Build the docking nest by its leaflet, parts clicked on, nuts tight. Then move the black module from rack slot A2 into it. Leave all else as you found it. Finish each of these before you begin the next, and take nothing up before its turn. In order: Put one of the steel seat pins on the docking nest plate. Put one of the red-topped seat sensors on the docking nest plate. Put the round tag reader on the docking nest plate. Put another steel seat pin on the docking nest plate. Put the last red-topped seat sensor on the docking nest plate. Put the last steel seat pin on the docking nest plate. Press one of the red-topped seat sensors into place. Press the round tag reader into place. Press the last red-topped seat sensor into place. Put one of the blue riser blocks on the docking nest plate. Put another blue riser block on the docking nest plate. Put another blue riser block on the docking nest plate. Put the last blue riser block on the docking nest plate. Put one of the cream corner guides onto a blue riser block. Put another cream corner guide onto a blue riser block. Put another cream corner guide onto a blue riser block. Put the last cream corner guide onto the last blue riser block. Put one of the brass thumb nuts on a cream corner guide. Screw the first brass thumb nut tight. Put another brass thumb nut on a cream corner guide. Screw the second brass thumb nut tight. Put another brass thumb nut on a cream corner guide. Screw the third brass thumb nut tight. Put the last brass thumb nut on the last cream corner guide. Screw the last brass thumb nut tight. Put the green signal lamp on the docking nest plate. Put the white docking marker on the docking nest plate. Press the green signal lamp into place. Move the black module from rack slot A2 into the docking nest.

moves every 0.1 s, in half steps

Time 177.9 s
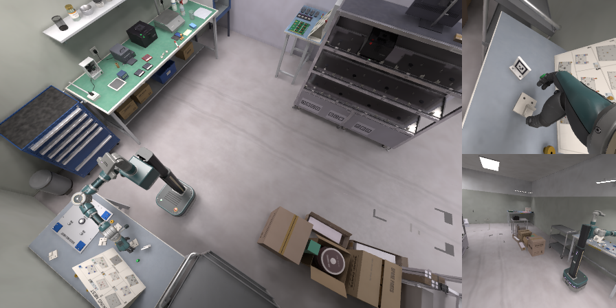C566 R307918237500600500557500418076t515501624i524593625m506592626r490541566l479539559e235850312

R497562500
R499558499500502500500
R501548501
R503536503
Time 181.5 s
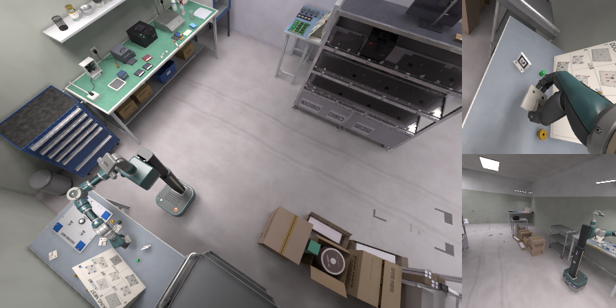C566 R298911243500600499564500423053t515512624i524581625m506581625r490542557l478542552e227846319

R399490576503484500500
R398500578503486500500
R399502579501486501500e442510601
R399502579501486501500e449508605
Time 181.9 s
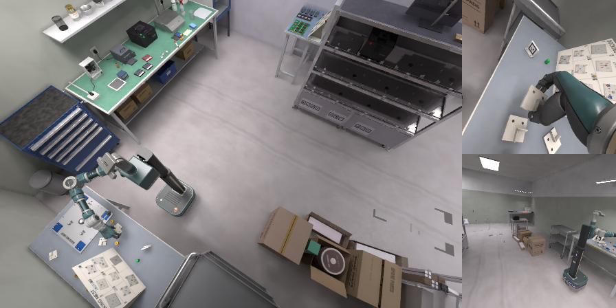C566 R275909261499600500572500431053t515512624i524581625m506581625r490543556l478542551e213847339

R401500578500484500500e456506609
R401502578501486499500e466508604
R399500576503486500500e474510601
R399500576501486501500e481508599
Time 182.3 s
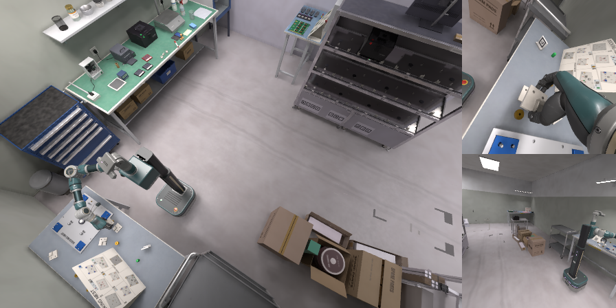C566 R254909276500600500579500439053t515512624i524581625m506581625r490543556l478542551e205848361

R401502575501484501500e488504591
R407510570501486501500e493504583
R420520562501486501500e498508565
R448538542501488501500e500514535
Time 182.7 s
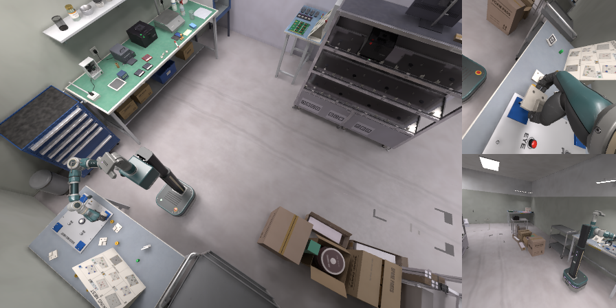C566 R236912290499600499585500447053t515512624i524581625m506581625r490543556l478542551e204849378

R474546520501490501500e502516504
R495534506
hold
R503500503500500500500
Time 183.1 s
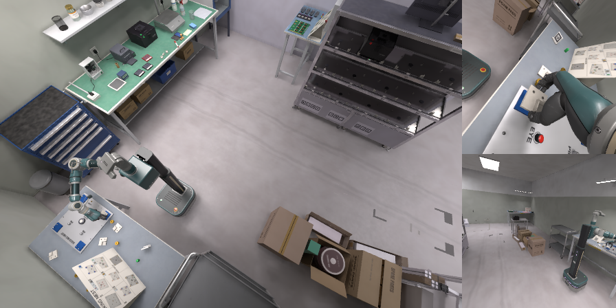C566 R234918291499600500586501450053t515512624i524581625m506581625r490543556l478542551e204851379

hold
hold
R503506500499500501500
R503510500497500500500t499515499
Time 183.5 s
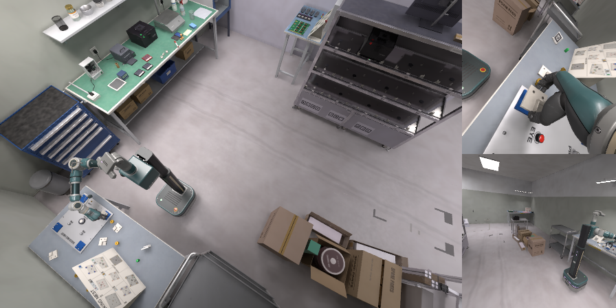C566 R234918292500600500586500450053t515512624i524581625m506581625r490543556l478542551e204851379

R503514500497500500500
R501512501
R501516501
R503520500
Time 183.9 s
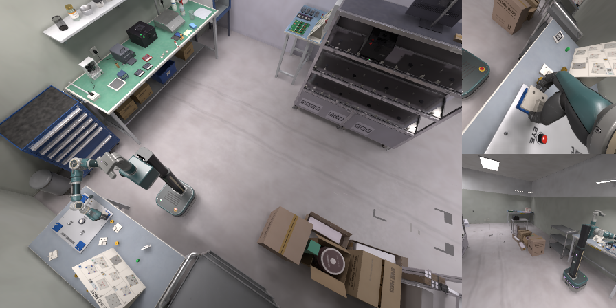C566 R234922292500600499586500450053t514512625i524580625m506581625r490543556l478542551e204853379

R504524501t502515498m500492499
R504524501
R504514501
R503504500
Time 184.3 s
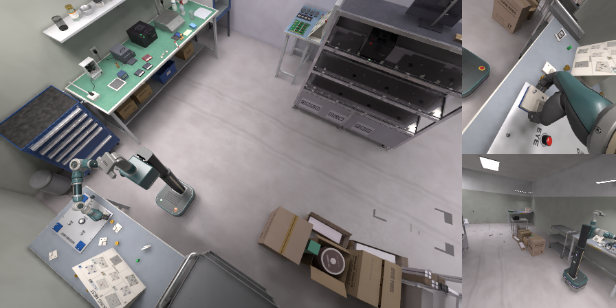C566 R234926292499600499586500450053t515512624i524580625m506580625r490543556l478542551e204854378

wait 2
Rt500508499i499496500m500496499
Rt499500500i499500500m500499500
Rt500499500i500501500m500501500
Rt500499500i500502500m500502500
Rt500498500i501502500m500503500
Rt500498500i500503500m500503500
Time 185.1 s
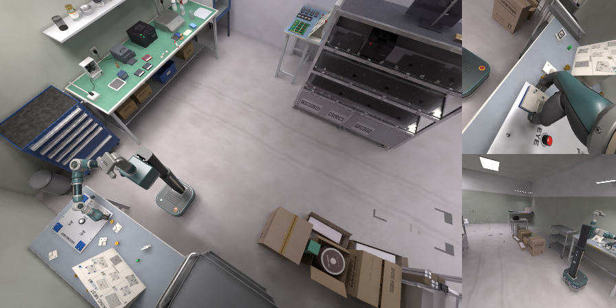C566 R234926291500600499586500450059t515509624i524583625m507583625r490543556l478542551e204854378

Rt500492500i500508500m500508500r500500503l500499503
Rt500492500i500509500m500509500r500499504
Rr500498507l501498506
Rl501500504
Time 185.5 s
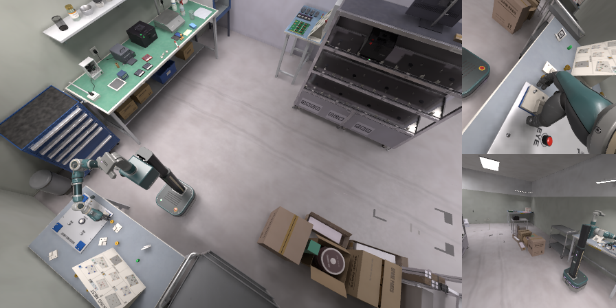C566 R234926291500600499586500450075t515502624i524592625m507592625r490541562l478540556e204854378

Rr500501503
Rr500500502l500500502
Rr500500502
Rr500499502
R501482501l500500501
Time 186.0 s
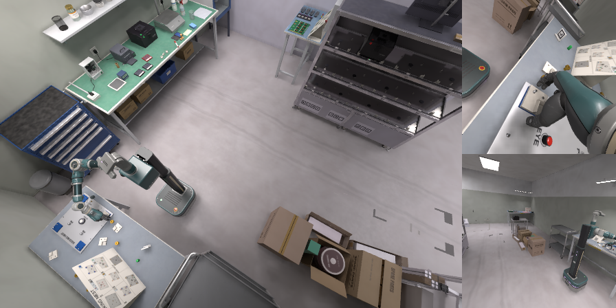C566 R234926292500600499586500450077t515501624i524592625m507592625r490541565l478540558e204854378

R501456501
R507436498500508500500
R515436492500520500500l501499501
R521448486500538500500e498472517
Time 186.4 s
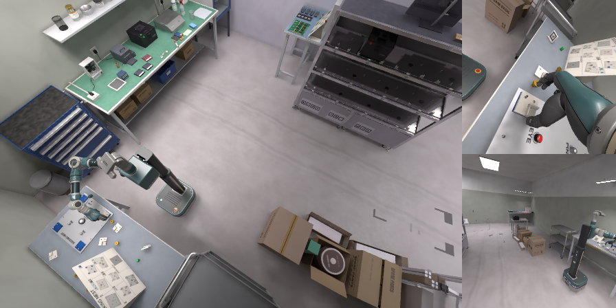C566 R235916291500600499583500444077t515501624i524592625m507592625r490540566l478540559e204851381

R523464483500554500500
R530476479500562500500
R541484472500564500500
R551490465500562500500
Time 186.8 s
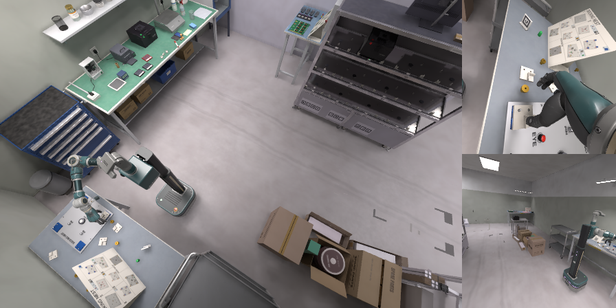C566 R242910286499600499550500413077t515501624i524592625m507592625r490540566l479539560e204847382

R556494459500560500500e499508459
R557498457500560500500e501520445
R561498456500564500500e505528429
R561498453499566499500e511526413
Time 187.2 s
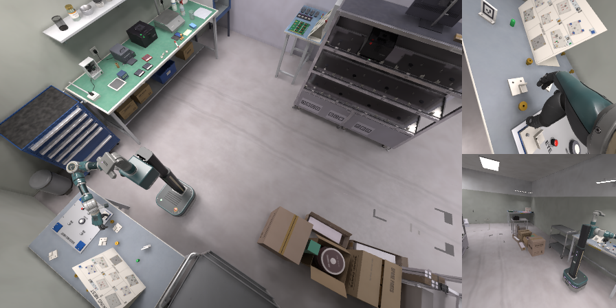C566 R253910277499600500510500400077t515501624i524592625m507592625r490540566l479539560e204850370

R560502454499568499500
R554508457500568500500
R549512463500566500500
R540518471500560500500
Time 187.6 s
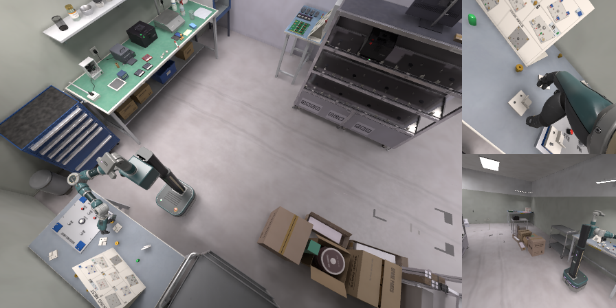C566 R263911268500600500464500407077t515501624i524592625m507592625r490540566l479539560e209856349

R525526485500550500500e532524435
R511532497500538500500e521520462
R503524503501522501500e512514481
R501510501e505510494
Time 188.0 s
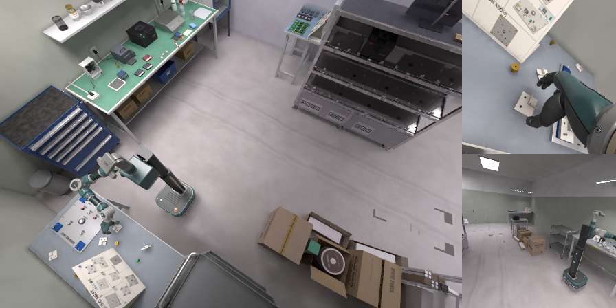C566 R265917267500600500444500417077t515501624i524592625m507592625r490540566l479539560e214861340

hold
hold
hold
R500524503
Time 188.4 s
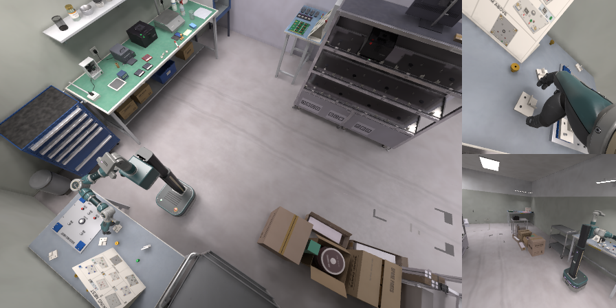C566 R265917267500600500444500417077t515501624i524592625m507592625r490540566l479539560e214861339

R497548503
R496562502
R499556501
R501548501e504522504
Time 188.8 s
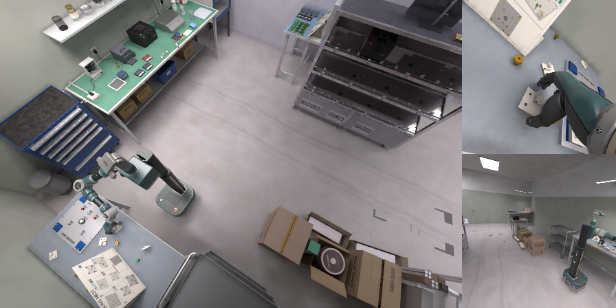C566 R264928267500600501444501417077t515501624i524592625m507592625r490540566l479539560e215867341

R504536501e503512500
R503518500
hold
hold
Rt500506500i500494500m500495500
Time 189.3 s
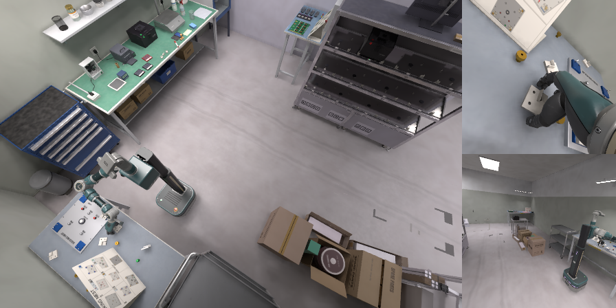C566 R264932267500600500444500417076t515501624i524592625m506592625r490540566l479539560e216868341

hold
Ri500494500
Rt500505500i500494500m500495500
Rt500505500i500494500m500495500
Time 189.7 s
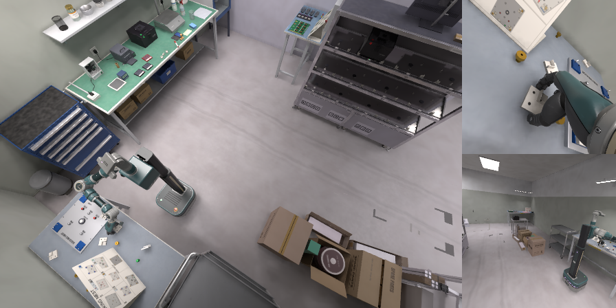C566 R264932267500600500444500417066t515507624i524585625m507590625r490540566l479539560e216868341

Rt500505500i500495500m500495500
Rt500505500i500495500m500495500
Rt500499500i499500500m500495500
Rt500499500m500495500
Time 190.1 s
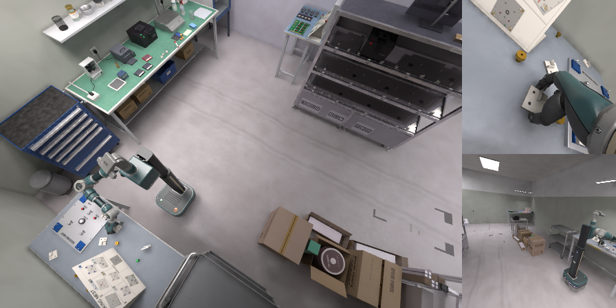C566 R264932267500600500444500417059t515510624i524581625m507587625r490540566l479539560e216868341

Rm500495500
Rm500495500
Rm500495500
Rm500495500
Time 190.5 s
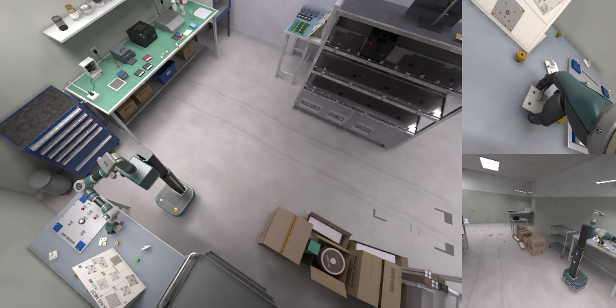C566 R264932267500600500444500417058t515509624i523581625m507582625r490540566l479539560e216868341

Rm500495500
Rm500495500
hold
Rt501504500i500498500m500499500
Rt501510500i500496500m499496500r500500498l500501498
Rt501515499i500493500m499494499r500500497l501500497
Rt501514499m499492499l501500497
Rt500514498i500491499m500491498r500500497l501500497
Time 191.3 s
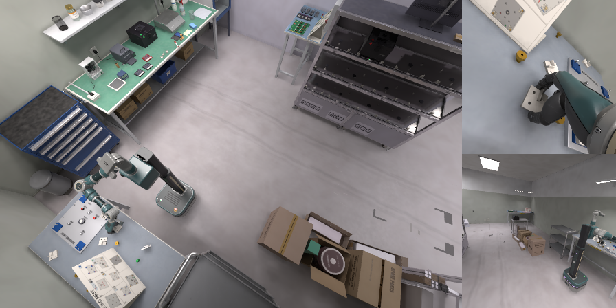C566 R264932267500600500444500417054t515512624i523581626m506581625r490540563l479539557e216868341

Rr500500497
Rl500500498
Rr500500497l500500498
hold
R503496503t501515499r500501497l500501498
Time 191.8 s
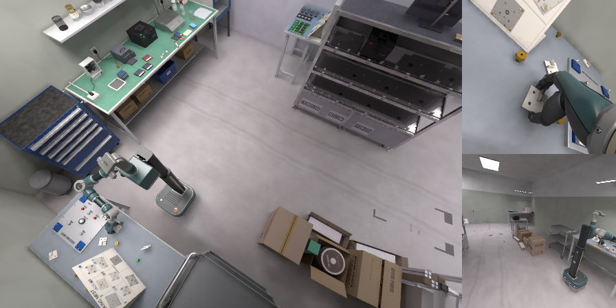C566 R264932267500600500444500417053t515512624i524580625m507580625r490540559l479539554e216868341

R503474503
R501446501
R500424500500494500500r500501499l500501499
R495416503500486500500e480450517
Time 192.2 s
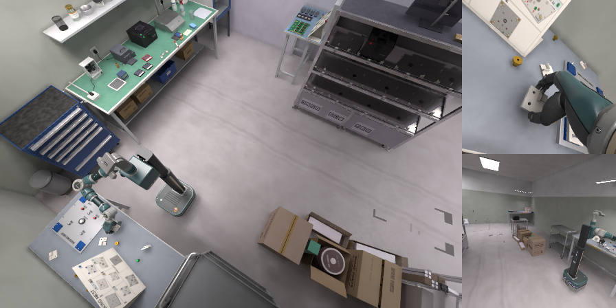C566 R264923267500600500445500416053t515511624i524580625m507580625r490541557l479541552e214864341

R475420515500468500500e463440553
R452434532500452500500r499501499l500501499
R425460554500446500500
R407482564500450500500
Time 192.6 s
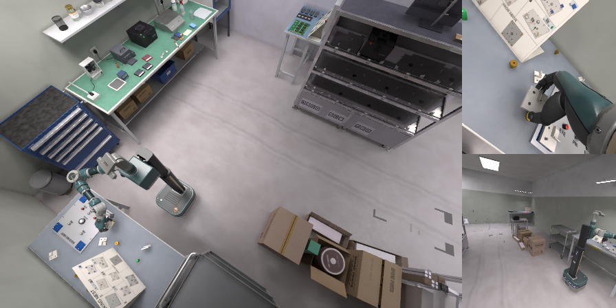C566 R255910273500600501471500404053t515511624i524580625m507580625r490542556l478542551e206854358

R399496568499452499500
R399500568499454499500
R397500566500454500500
R399500568500456500500
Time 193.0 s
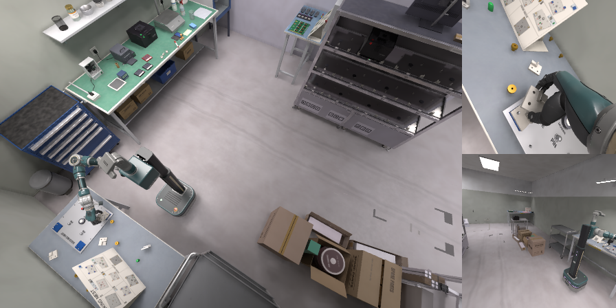C566 R234910287500600500503500400053t515511624i524580625m507580625r490542556l478542551e204849387

R400498566500456500500
R401498565500456500500
R401500565500454500500
R402500568500454500500e507492531
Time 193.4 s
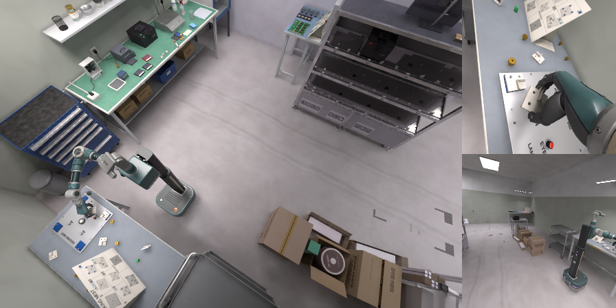C566 R213910300500600500533500406053t515511624i524580625m507580625r490542556l478542551e207847402

R400498569500454500500
R400498569500452503500
R402500568501452501500
R401500565500454500500
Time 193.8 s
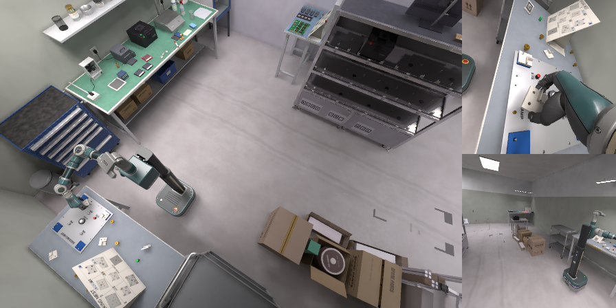C566 R192910315500600500561500421053t515511624i524580625m507580625r490542556l478542551e208847404

R408508563500454500500
R419520557501454501500
R448536537501460501500
R477546517501468501500e489512447
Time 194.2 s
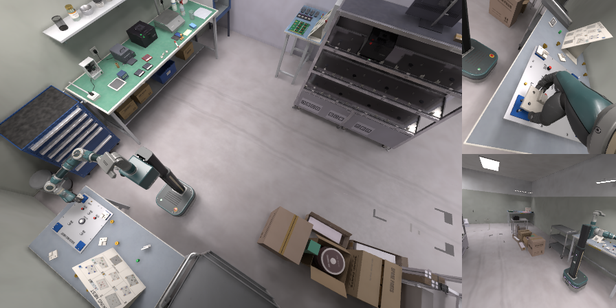C566 R176913326500600499582499442053t515511624i524580625m507580625r490542556l478542551e206849396

R497534506503480503500
R503514503
hold
hold
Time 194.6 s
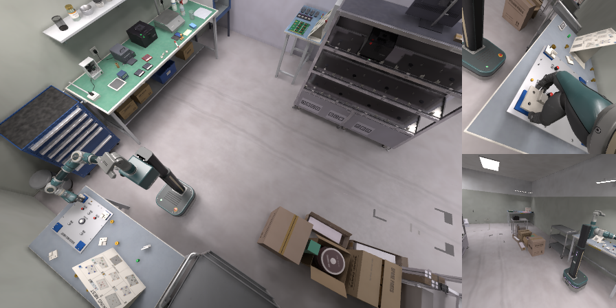C566 R175918326500600500587500450053t515511624i524580625m507580625r490542556l478542551e205850392

hold
hold
R503496500
hold
R503496500
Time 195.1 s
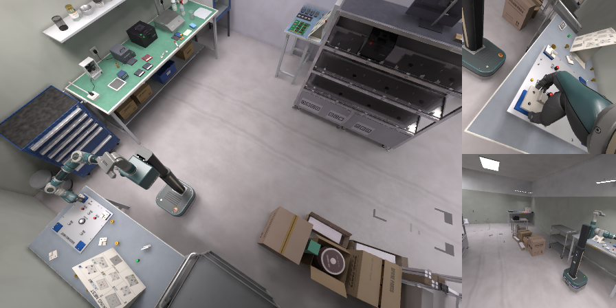C566 R175918326500600500586500450053t515511624i524580625m507580625r490542556l478542551e205850392

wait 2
R506498503t502515498i498492499m500493499r500501500
R506500505
R504502504
R504504501
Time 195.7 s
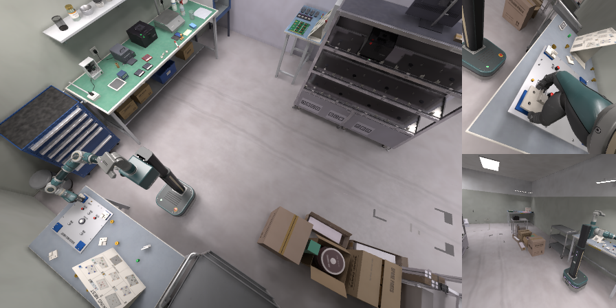C566 R175918327499600500586501450053t515511624i523580625m507580625r490543556l478542551e205850393

R503506500
R503510500
R504516501
R504520501
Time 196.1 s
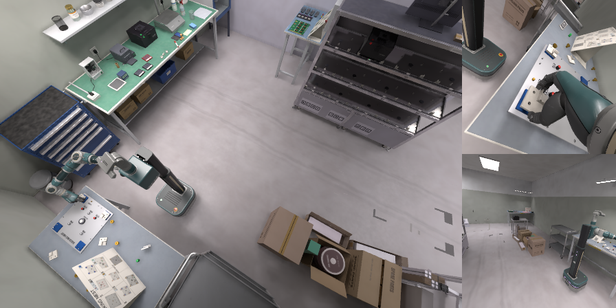C566 R175921326499600500587500450053t515511624i523580625m507580625r490543556l478542551e205850392

R503522503
R503522503
R504514501
hold
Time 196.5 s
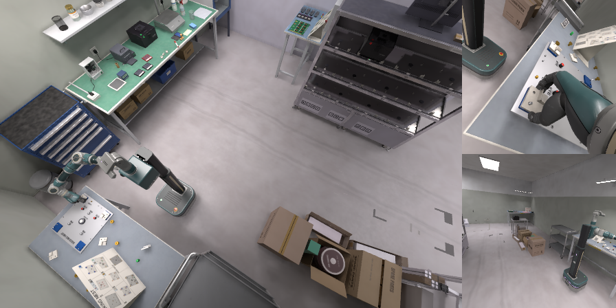C566 R175925327500600500587500450053t515511624i522580625m507580625r490543556l478542551e205852391

R504498501500502500500
hold
hold
Rt500508500i500496500m500496500
Rt501500500i500500501m500499500
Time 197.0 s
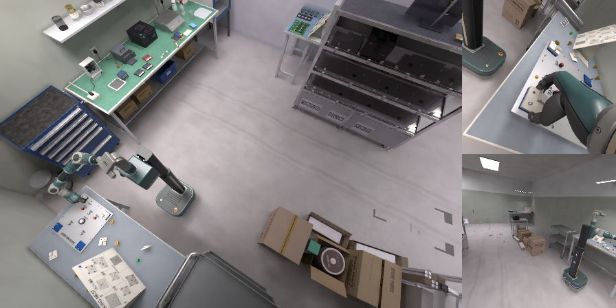C566 R175925327500600500586500449054t515511624i523580625m507580625r490543556l478542551e205852391

Rt500499500i500501500m500501500
Rt501499500i500502500m500502500
Rt500498500i500502500m500502500
Rt500498500i500503500m500503500
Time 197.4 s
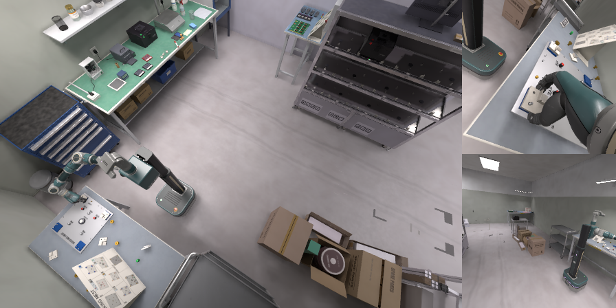C566 R175925327500600500586500449058t515509624i523582626m507582625r490543556l478542551e205852391

Rt500493500i500508500m500509500r500498503l500499503
Rt500493500i501509500m500510500r500497504
Ri501507500r500498507l501498506
R503498500l500499503
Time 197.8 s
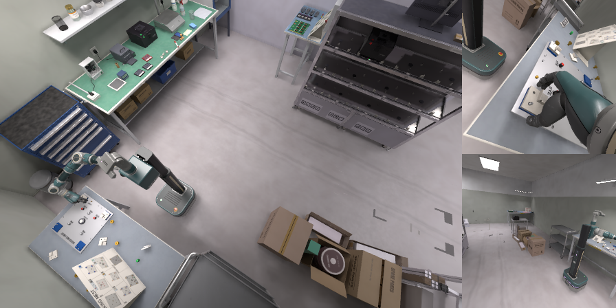C566 R175925327500600500586500449074t515502624i523591626m507592625r490540561l478541554e205852391

Rr500500504l500500503
Rl500500502
Rr500500502
Rr500500502
R503482500l501500501
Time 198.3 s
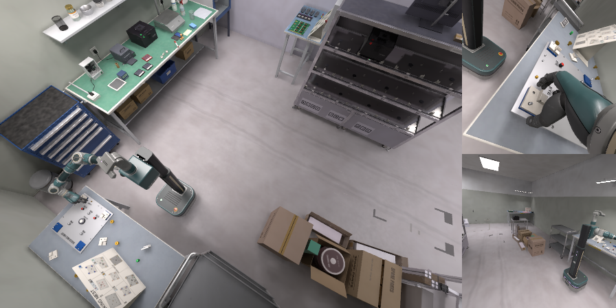C566 R175925327500600500586500449076t515501624i524592626m507592625r490540566l478540558e205852391

R503456500
R510434492500504500500l501499501
R523426478500514500500
R541438451500524500500
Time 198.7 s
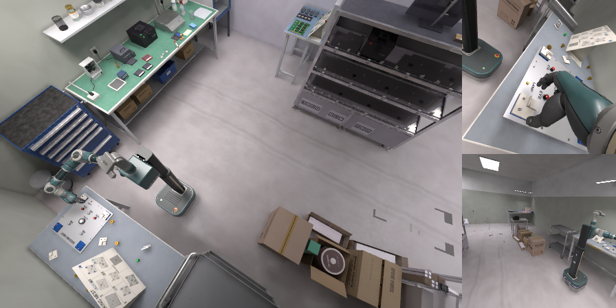C566 R178913323500600500583500444076t515501624i524592626m507592625r490540566l479539559e205849394

R563462424500530500500
R579484407500530500500e495492485
R582494399500530500500
R582496399500530500500
